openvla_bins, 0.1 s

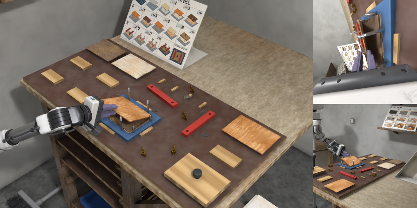R -156 20 1355, 66 -12 74, -27 88 38, 13. Base. Camera 1837, 0 -77 -63

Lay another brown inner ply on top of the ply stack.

128 131 131 124 126 131 31 128 128 128
